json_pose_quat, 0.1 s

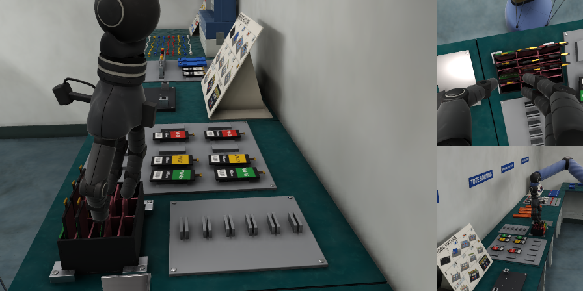R 533 -441 108, -17 8 -98, 41 91 0, 48, tips 0 -36 176, 15 35 178, -15 34 178. Camera 536 -1006 416, 25 89 -39, 96 -27 0
{"arm": {"position": [0.533, -0.441, 0.108], "rotation": [0.091, -0.207, -0.974, -0.021], "gripper": 0.048, "thumb": [0.000, -0.036, 0.176], "index": [0.015, 0.035, 0.178], "middle": [-0.015, 0.034, 0.178]}}

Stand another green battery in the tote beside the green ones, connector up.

{"arm": {"position": [0.534, -0.430, 0.127], "rotation": [0.046, -0.208, -0.976, -0.053], "middle": [-0.015, 0.034, 0.177]}}
